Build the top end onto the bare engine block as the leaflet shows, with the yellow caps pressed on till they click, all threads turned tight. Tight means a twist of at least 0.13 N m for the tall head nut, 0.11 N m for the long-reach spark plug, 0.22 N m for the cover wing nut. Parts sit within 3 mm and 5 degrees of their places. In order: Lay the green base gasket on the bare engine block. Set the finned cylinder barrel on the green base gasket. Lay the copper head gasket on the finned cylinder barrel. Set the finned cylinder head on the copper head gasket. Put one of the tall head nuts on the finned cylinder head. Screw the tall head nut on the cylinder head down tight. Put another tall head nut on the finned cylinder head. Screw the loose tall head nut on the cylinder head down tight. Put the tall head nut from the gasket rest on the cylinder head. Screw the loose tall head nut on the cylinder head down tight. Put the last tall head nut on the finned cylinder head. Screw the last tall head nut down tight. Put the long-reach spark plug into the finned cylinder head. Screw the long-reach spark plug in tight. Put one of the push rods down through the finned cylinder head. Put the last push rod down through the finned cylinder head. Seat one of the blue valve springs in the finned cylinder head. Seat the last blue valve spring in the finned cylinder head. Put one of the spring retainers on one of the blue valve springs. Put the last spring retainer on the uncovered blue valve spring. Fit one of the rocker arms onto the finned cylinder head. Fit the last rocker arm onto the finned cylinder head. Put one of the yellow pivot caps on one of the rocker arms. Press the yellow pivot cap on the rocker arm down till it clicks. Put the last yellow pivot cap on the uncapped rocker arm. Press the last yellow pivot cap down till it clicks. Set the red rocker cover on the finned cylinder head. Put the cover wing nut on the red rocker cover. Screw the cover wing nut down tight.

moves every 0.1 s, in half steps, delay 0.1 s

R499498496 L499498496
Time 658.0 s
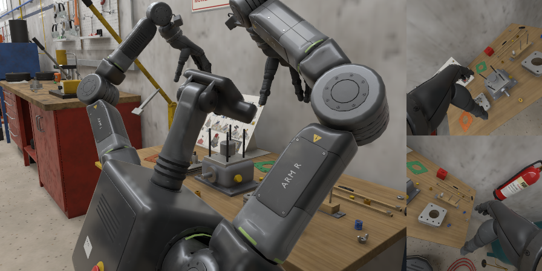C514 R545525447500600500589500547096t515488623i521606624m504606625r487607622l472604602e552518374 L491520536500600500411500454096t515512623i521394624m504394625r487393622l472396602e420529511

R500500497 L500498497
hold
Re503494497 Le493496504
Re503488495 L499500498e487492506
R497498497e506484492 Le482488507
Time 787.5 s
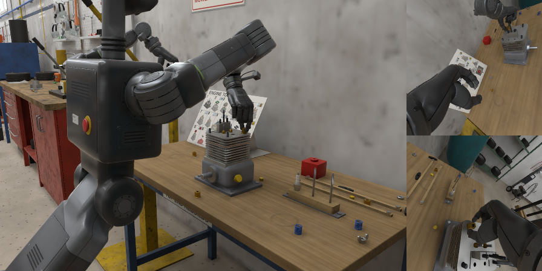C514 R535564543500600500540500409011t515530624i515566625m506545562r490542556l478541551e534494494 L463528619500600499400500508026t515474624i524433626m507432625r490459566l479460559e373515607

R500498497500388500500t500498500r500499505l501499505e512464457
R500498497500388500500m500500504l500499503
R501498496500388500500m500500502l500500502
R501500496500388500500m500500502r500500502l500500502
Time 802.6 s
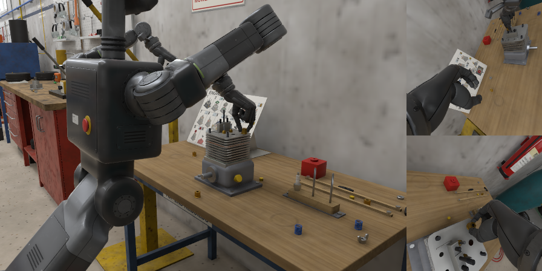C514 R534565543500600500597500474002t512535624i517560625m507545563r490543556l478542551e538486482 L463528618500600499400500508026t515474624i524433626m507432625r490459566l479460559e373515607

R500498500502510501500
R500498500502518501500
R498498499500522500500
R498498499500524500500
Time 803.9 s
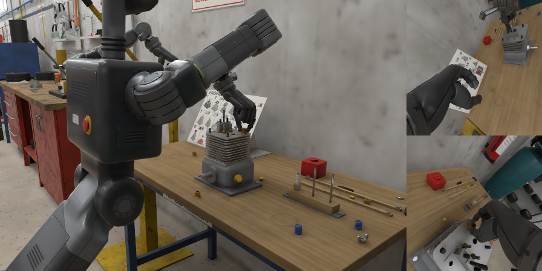C514 R535565543500600500585500447002t510536623i517559625m507545563r490543556l478542551e536488487 L463528618500600499400500508026t515474624i524433626m507432625r490459566l479460559e373515607

Rt500499500i499501500
Rt500498500i497502500
Rt501498499i499501499
Rt501497499i499501499
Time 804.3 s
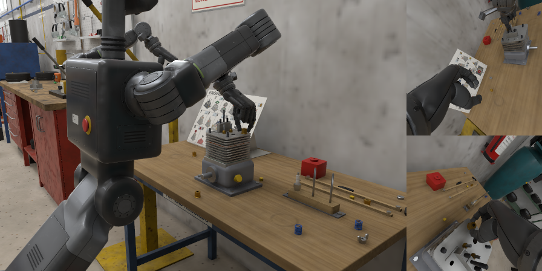C514 R534564543500600500585500447006t509533624i518563626m507545563r490543556l478542551e536488487 L463528619500600499400500508026t515474624i524433626m507432625r490459566l479460559e373515607

R499498494t502491500i498507499m500499504r500499504l500499503
Rt504493501i498508500m500499506
Rt504496501i498506500m499500506r500498507l501498506
Ri499500500m499500506r500499504l500499503
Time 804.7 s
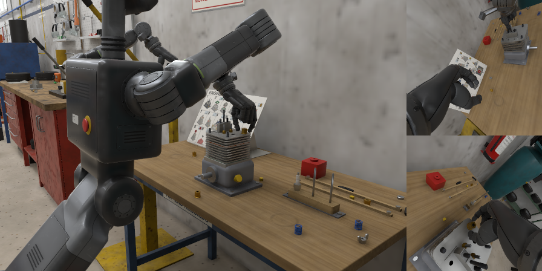C514 R534564543500600500585500447016t512526624i516570625m507544568r490542559l478541553e536488487 L463528618500600499400500508026t515474624i524433626m507432625r490459566l479460559e373514607

Ri499497500m500499505
Rt501500500m500499504r500500502l500500502
Rm500500502
Rr500500502
Rr500500502l500500502
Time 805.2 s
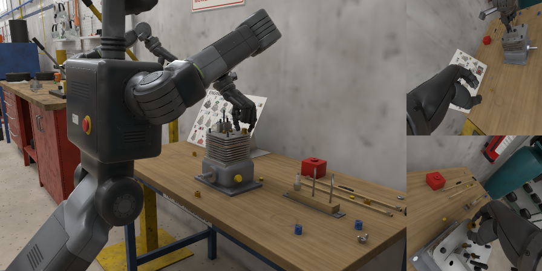C514 R534564543500600500585500447015t515526624i515568625m506543573r490541564l478540558e536488487 L463528618500600499400500508026t515474624i524433626m507432625r490459566l479460559e373514607

Rm500500501
Rl501500501 Lt499504501i499494501m499504498
Lt499515502i497482502m498516486
Lt499528501i495470501m499521470
Lt500532498i495470498m501518459
Lt501524496i494480495m501508466
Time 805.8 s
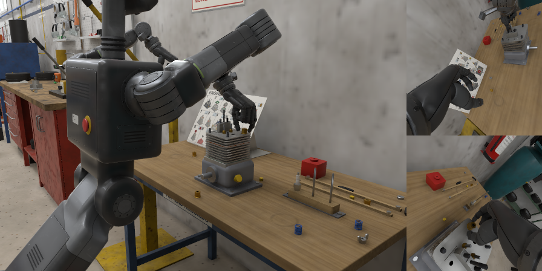C514 R534564543500600500585500447015t515526624i515568625m506543574r490541566l479540559e536488487 L463528618500600499400500508049t514495627i520408628m505452602r490459566l479460559e373514607

Lm501503483
Lm500501494
Lm500500496
hold
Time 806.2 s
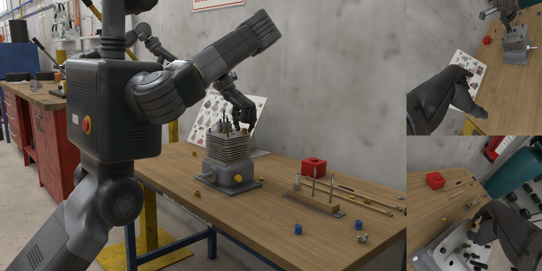C514 R534564543500600500585500447015t515526624i515568625m506543574r490541566l479540559e536488487 L463528618500600499400500508069t515512623i516398625m506457577r490459566l479460559e373514607

hold
hold
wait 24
R500478497 L530496463503502500500t500489501i500504500
R502456494 L560494427504504501500t500484501i500510500
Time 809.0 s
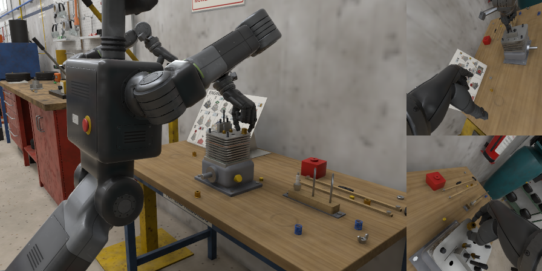C514 R534564543500600500585500447015t515526624i515568625m506543574r490541566l479540559e536487487 L463528618500600499400500508069t515512623i515399625m506457574r490459566l479460559e374514608

R515438474500492500500 L579494404506506499500t500484501i500510500e548460513
R530436447500482500500 L578496406506506499500t500486501
R539444424500474500500 L577494407506506499500t500486500i500507499
R545454414500468500500 L575496406504506498500t500488500i500511500
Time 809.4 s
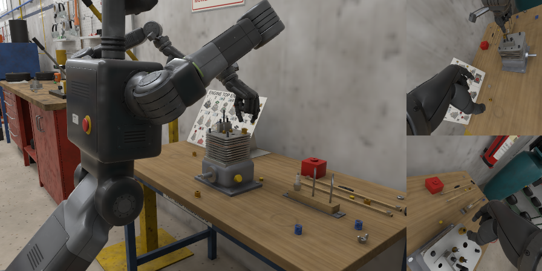C514 R537554539500600500587500452015t515526624i515568625m506543574r490541566l479540559e537482479 L477527603500600503401500512046t515494624i516410626m506457574r490459566l479460559e382508610

R548464409500466500500 L572496407504504498500t500490500i500512500
R549466407500466500500e522492367 L568496406506506499500t500491500i500512500e577452500
R548466409500468500500e515500364 L560496400507508498500t500492500i500512500e575450494
R548466409500468500500e509512362 L551496396508508496500t500499499i500504499r500500499
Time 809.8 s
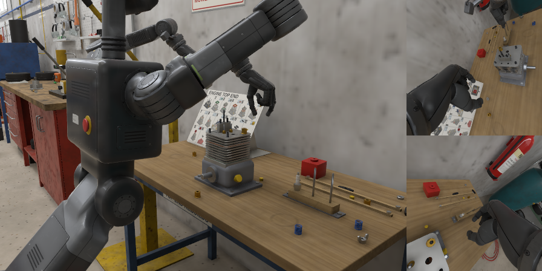C514 R547546521500600501596500473015t515526624i515568625m506543574r490541566l479540559e543478453 L492527584500600506401499516026t515481625i515423626m506457574r490459566l479460559e398499611

R549464407500466500500 L541496388510508497500t501489497i501513497m500500498r500500497l500500498
R549466407500466500500 L532496387510510497500t500498500i500503500m500500501r500501500l500501500
R549466407498466499500 L525504384511512496500t500495499i500505499m500499500r500501500
R548466409498466499500 L518514386511512496500t501487497i502513497m500500498r500500498l500500499e575452464
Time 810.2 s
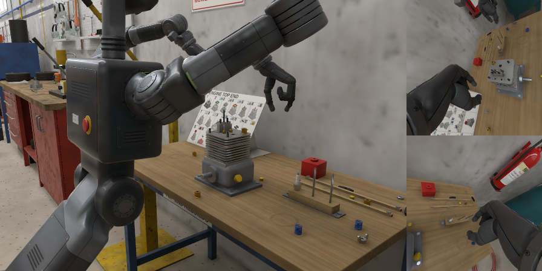C514 R557539502500600501600500497015t515526624i515568625m506543574r490541566l479540559e544483424 L501527563502599513402499522011t516472623i516435624m506457573r490460565l479461558e414489608

R548464409500466500500 L509536392510510497500t500500501i500501500m500500501r500500501l500500501e573458462
R547466410500466500500 L501556406507508498500t500493499i500507499m500500499r500499499l500499499e569472464
R543470420498468499500 L491578426505506496500t499509502i498490502m500500502r500500502l500500501e565492474
R537472430498472499500 L485594444504506498500e563504480
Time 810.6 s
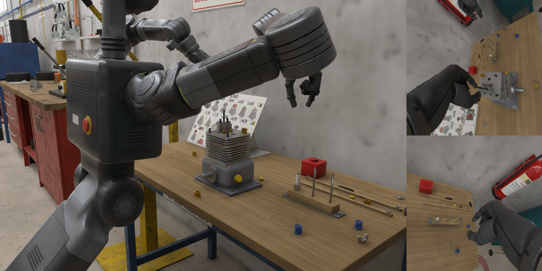C514 R568533483499600501598500520015t515526624i515568625m506543574r490541566l479540559e539498400 L504533541505598519404500529005t516468623i517439624m506457573r490460565l479461559e429480601

R528478449498478499500 L482602457i499492502
R520482463498484499500 L479606462501502498500
R512490481 L479608462501502498500
R503494492 L479606462503504500500
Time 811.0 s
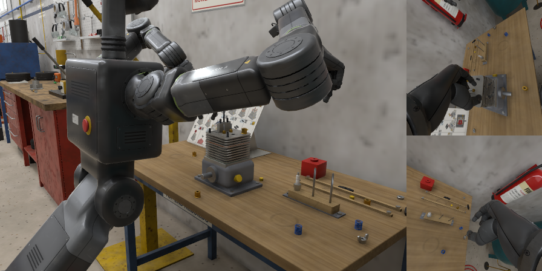C514 R574528471500600501593500536015t515526624i515568625m506543574r490541566l479540559e535507390 L501554530507597522405500531014t515474624i515432625m506457574r490460566l478461559e442484597

R500498500500500500500 L480606463e588560469
L480604463501502498500e586570465
Re500500500 L480606460501502498500e587584460
L480606460501502498500e580598460
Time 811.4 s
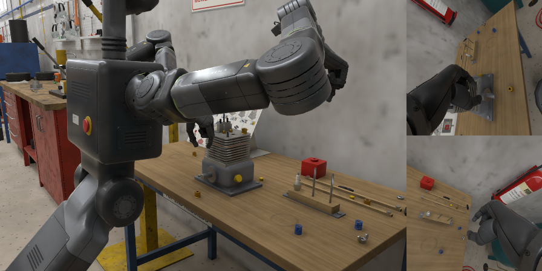C514 R575528470500600500593500537015t515526624i515568625m506543574r490541566l479540559e534508390 L498576522507597523406499533015t515474624i515432626m506457574r490460566l478461559e460496592

L482598467502502497500e559626472
L485588474e530646493
L491570486e505630504
L494554495e491598506
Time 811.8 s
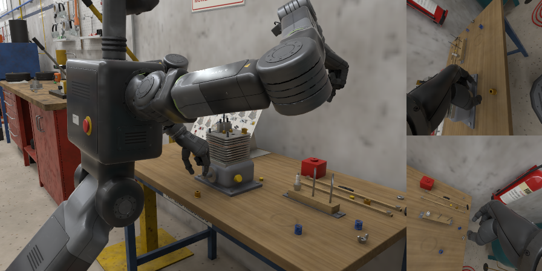C514 R575528470500600501593500537015t515526624i515568625m506543574r490541566l479540559e534508390 L494596515509597524406500534015t515474624i515432626m506457574r490460566l478461559e472520586

L497528500e492550504
Le497520500
hold
hold
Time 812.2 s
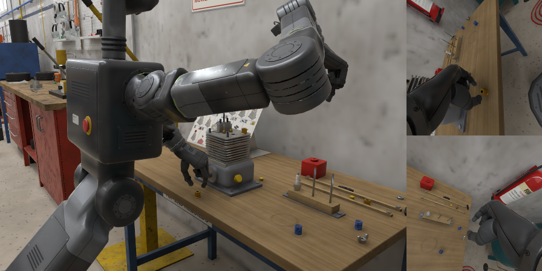C514 R575528470500600500593500537015t515526624i515568625m506543574r490541566l479540559e534508390 L494604514509597524406500534015t515474624i515432626m506457574r490460566l478461559e471533587

hold
hold
R496498502
R495498504 L498500503
R495496506 L498500506
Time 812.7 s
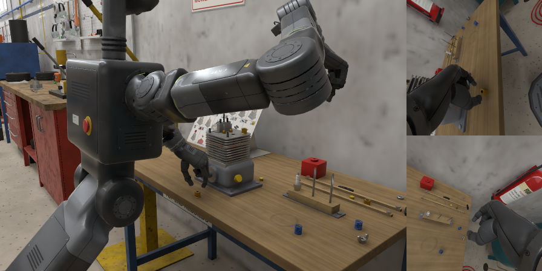C514 R575528470500600500593500537015t515526624i515568625m506543574r490541566l479540559e534508390 L494604514509597524406500534015t515474624i515432626m506457574r490460566l478461559e471533587

hold
R498498503
hold
hold
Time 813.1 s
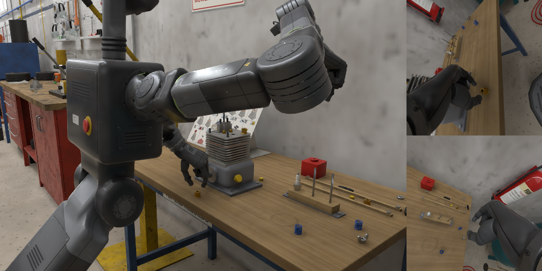C514 R575528471500600500593500537015t515526624i515568625m506543574r490541566l479540559e535508390 L494604515509597524406500534015t515474624i515432626m506457574r490460566l478461559e470533588

hold
hold
L497498500
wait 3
L499516502500504500500e491524506
L499532504e480548510
L499538504500504500500e477556510
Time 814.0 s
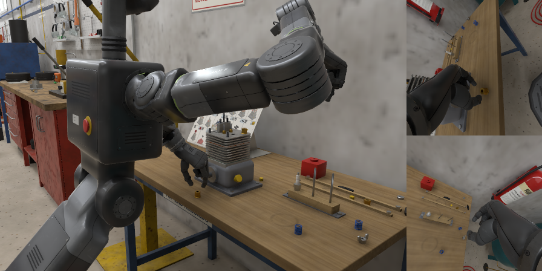C514 R575528471500600501593500537015t515526624i515568625m506543574r490541566l479540559e535508390 L494605515509597524406500535015t515474624i515432626m506457574r490460566l478461559e469535588

L498530503e482544504
L497518500e492526501
Le498508499
hold
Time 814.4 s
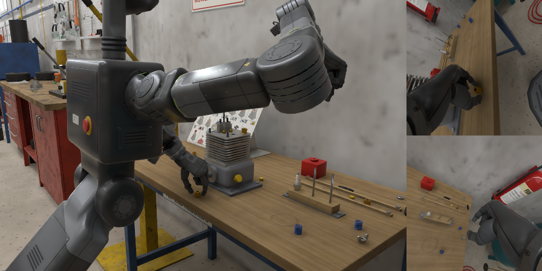C514 R575528471500600500593500537015t515526624i515568625m506543574r490541566l479540559e535508390 L493611515510597524407500537015t515474624i515432626m506457574r490460566l478461559e466543590

Lt500498501i500503500
L499498502t500496501i500506500
Lt500496500
Lt500494500i500506500
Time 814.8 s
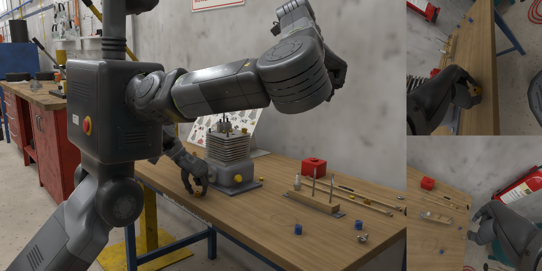C514 R575528471500600501593500537015t515526624i515568625m506543574r490541566l479540559e534508390 L494611515510597524407500537012t515473625i515434626m506457574r490460566l478461559e466543590

Lt500495500i501506500
Lt500495500i501506500
Lt500497499i500504499
Lt501490497i501510496m500500498r500500498l501500499
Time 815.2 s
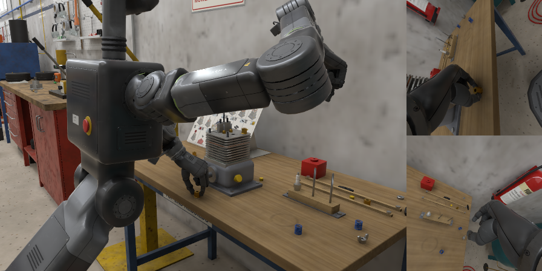C514 R575528471500600500593500537015t515526624i515568625m506543574r490541566l479540559e534508390 L494611515510597524407500537005t515469625i516439626m506457574r490460566l478461559e466543590

Lt501484494i502516493m500500497r500500497l501500497
Lt502482493i503517493m500500497
Lt502482494i503517494m500500497r500500497l501500497
Lm500500497r500500497l501499498
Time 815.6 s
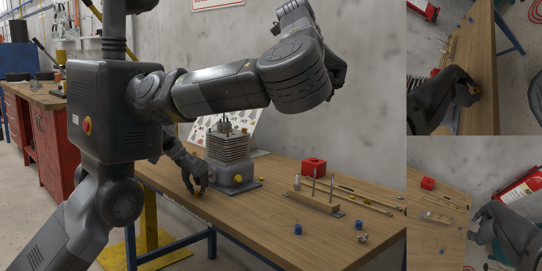C514 R575528471500600500593500537015t515526624i515568625m506543574r490541566l479540559e535508390 L494611515510597524407500537004t515468624i516441625m506456572r490460564l479461557e466543590

Lm500500497r500500497l501499498
Lm500500497r500500497l500500498
hold
Lm500500497r500499497l500500498
L499496502
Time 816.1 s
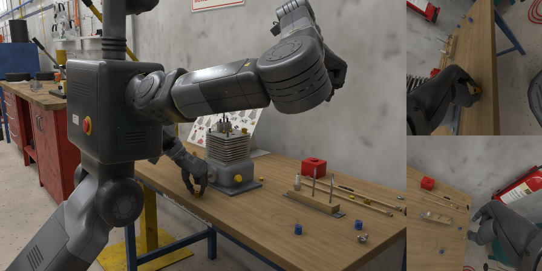C514 R575528471500600500593500537015t515526624i515568625m506543574r490541566l479540559e535508390 L494611515510597524407500537004t515467624i516441626m506456568r491460559l479461554e466543590

L499490502m500500497e493508502
L499482502m500500497r499499499l500499499e490512503
L497478500e492510504
L498476499e496502502
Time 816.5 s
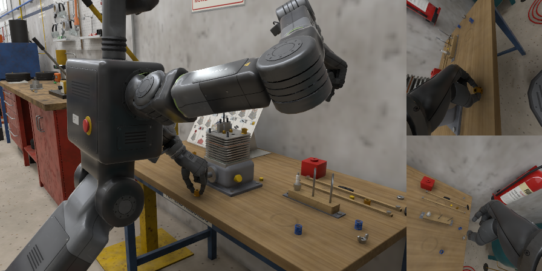C514 R575528471500600500593500537015t515526624i515568625m506543574r490541566l479540559e534508390 L494610515510597524407500537004t515467624i516441626m506456564r490459557l479460552e465544591

L499476502m500499499r500499499l500499499e500494500
L501460508
L506430519
L512406531
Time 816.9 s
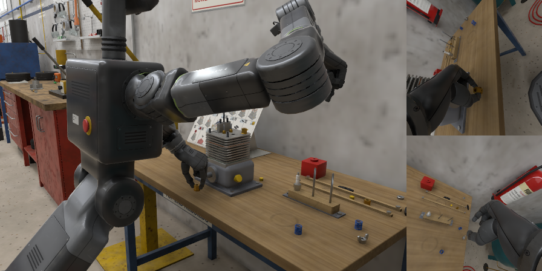C514 R575528471500600500593500537015t515526624i515568625m506543574r490541566l479540559e534508390 L494604516510597524407500537004t515467624i516441626m507455563r490458556l478459551e464543592

L513402542500502500500e471412538
L514402548
L517404550500502500500
L517408550
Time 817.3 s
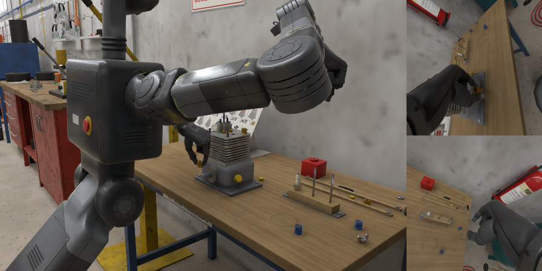C514 R575528471500600500593500537015t515526624i515568625m506543574r490541566l479540559e534508390 L497583524510597524407500538004t515467624i516441626m507455563r490458556l478458551e455523601

L518406553500502500500
L518408553
L520408557500502500500e434442525
L520420557500502500500e438452519
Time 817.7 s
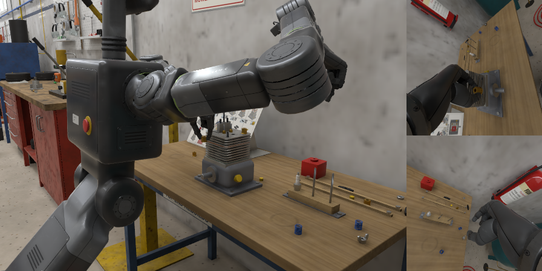C514 R575528471500600500593500537015t515526624i515568625m506543574r490541566l479540559e534508390 L500566534510597524408500539004t515467624i516441626m507455563r490458556l478458551e446513606

L520434560500502500500
L516464549
L507508528
L501524508
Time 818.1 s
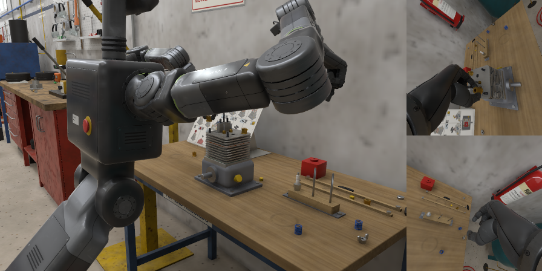C514 R575528471500600500593500537015t515526624i515568625m506543574r490541566l479540559e534508390 L505554545511597524408500540004t515467624i516441626m507455563r490458556l478458551e434508610

L499516502
hold
hold
hold
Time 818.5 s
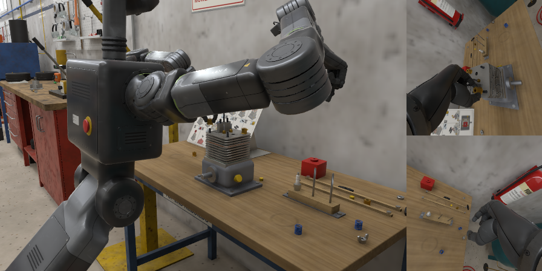C514 R575528471500600500593500537015t515526624i515568625m506543574r490541566l479540559e534508390 L505557546510597524408500540004t515467624i516441626m507455563r490458556l478458551e434509611

hold
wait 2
L499508504
L501516506
L501516506497500500500
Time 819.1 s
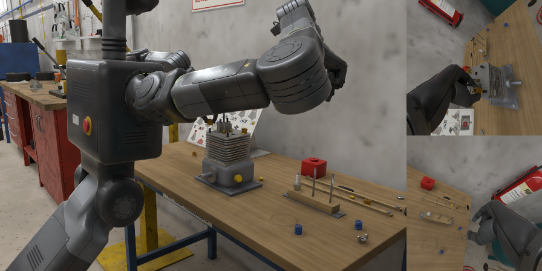C514 R575528471500600500593500537015t515526624i515568625m506543574r490541566l479540559e534508390 L505558546510597524408500540004t515467624i516441626m507455563r490458556l478458551e434509611

L498510503
L499508502
L497510500
L497516500
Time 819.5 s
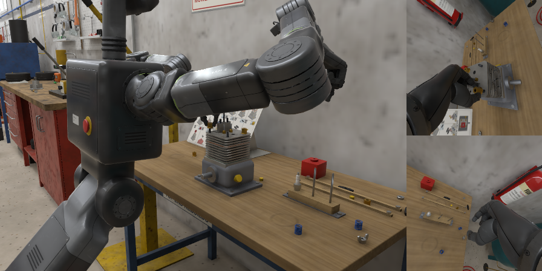C514 R575528471500600500593500537015t515526624i515568625m506543574r490541566l479540559e534508390 L505560547510597523408500540004t515467624i516441626m507455563r490458556l478458551e434512611

L497518500
L499514502
L499504502
L499498502501500498500
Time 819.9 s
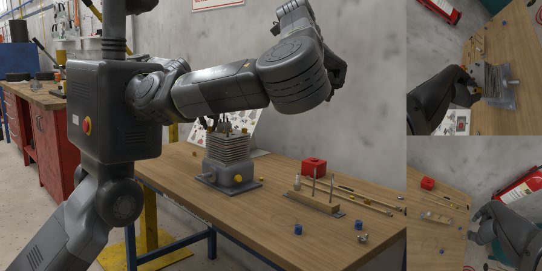C514 R575528471500600500593500537015t515526624i515568625m506543574r490541566l479540559e534508390 L505564546510597523408500540005t516468624i516442625m507455563r490458556l478458551e434514611

hold
hold
L498500503500534500500t501491497i501508497e474490505
L496500505500568500500t500499500i500500501
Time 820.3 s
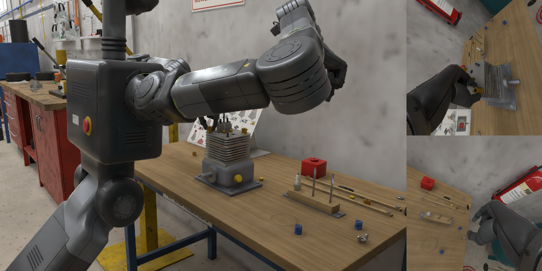C514 R575528471500600500593500537015t515526624i515568625m506543574r490541566l479540559e534508390 L505564546511597523409500542005t516468624i516442625m507455563r490458556l478458551e434514611

L495500506499584502500t500501500i500499500
L496500505499584502500t499500500
L496500505498584499500e489518504
L496498505498586499500
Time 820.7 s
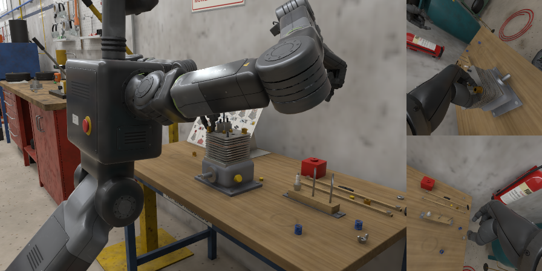C514 R575528471500600500593500537015t515526624i515568625m506543574r490541566l479540559e534508390 L505564547521597514446499584008t516470625i516438626m507455563r490458556l478458551e427514613

L495498504498588499500i501503499
L495498504500594500500t500498500i501505499e548532489
L496498505500604500500
L498498506500612500500i501505499
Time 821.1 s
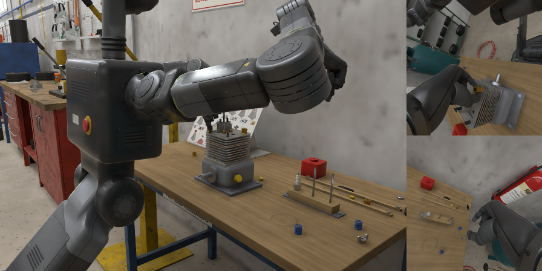C514 R575528471500600500593500537015t515526624i515568625m506543574r490541566l479540559e534508390 L505564547525597499506500600007t516468624i516438626m507455562r490458556l478458551e431520613

L500500507500618500500i501506499e594514461
L500500507500616500500
L499500504500582500500i500507498
L498500503500536500500i500508498
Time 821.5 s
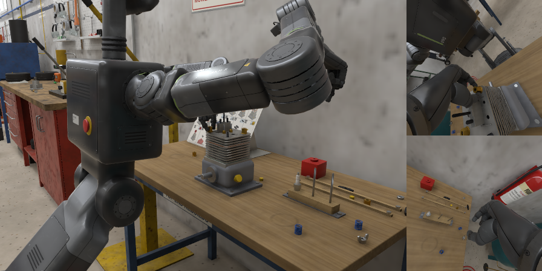C514 R575528471500600501593500537015t515526624i515568625m506543574r490541566l479540559e534508390 L505564547515597479578501562006t516468625i516438626m507455562r490458556l478458551e452524604

Lt499498499
L496498505i501508497
L498498503502500501500
Li502509497
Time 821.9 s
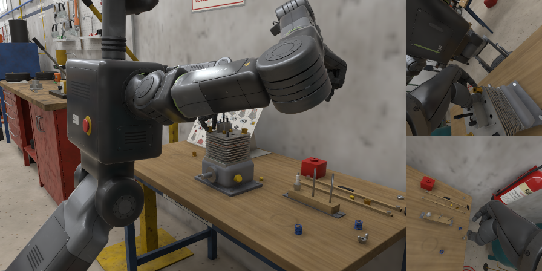C514 R575528471500600500593500537015t515526624i515568625m506543574r490541566l479540559e534508390 L505564547515597479581501559006t515468624i515439626m507455562r490458556l478458551e453525603

hold
Lt500497500
hold
Li501510497
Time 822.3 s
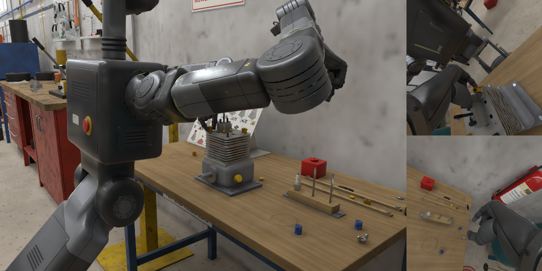C514 R575528471500600500593500537015t515526624i515568625m506543574r490541566l479540559e534508390 L505564547514597479581501559006t515468625i516439626m507455562r490458556l478458551e453525603

hold
Lt501500499i501507498
Lt501504499i501501498m500500502r500501502l500501502
L499496502501488498500i500500498m500501507r500502506l500502505
L499496502502448497500t500504500i500499498m500501505l500501504e455490526
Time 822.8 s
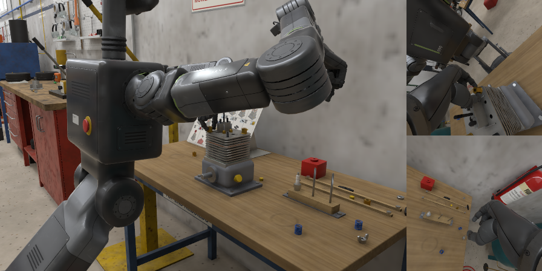C514 R575528471500600500593500537015t515526624i515568625m506543574r490541566l479540559e534508390 L505564547514597479581501559008t516470624i516439625m507455564r490459557l478459552e453525603

L497496498502410497500i499499499m500503505
L494496498500388497500i500499500m500502504r500500502l500500502e408486543
L495496496498384499500t500496501i500497501m500500506r500500504l501501504
L498496496498384499500t500495500i500496501l501501504e414466528
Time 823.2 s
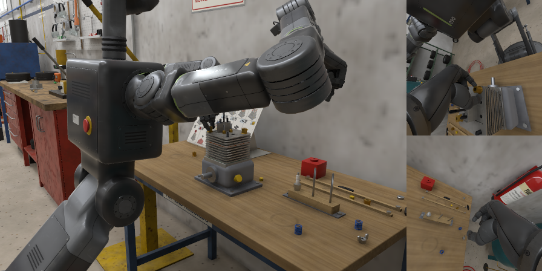C514 R575528471500600500593500537015t515526624i515568625m506543574r490541566l479540559e535508390 L505563547524597493532499595011t515473624i515435624m507458571r490460563l478460556e441523609

L499498494498394499500t500494500e430440517
L498496496497432498500t500496499i500503500
L497498498498478499500t500492497i501510498m500500498r500499498l500500498
L497502500500534500500t500501500i500503500m499500500r500500501l500500501
